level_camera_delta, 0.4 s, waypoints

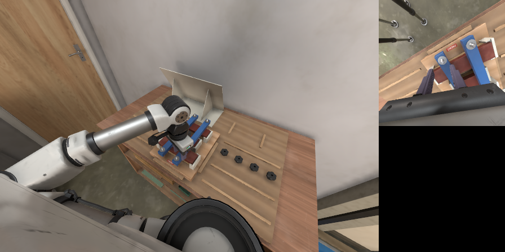R -38 445 277, 0 100 1, -64 -1 77, 39. Base. Camera 591, 0 72 69, 100 0 0

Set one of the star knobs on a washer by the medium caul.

R651517553499537500514 B500500500
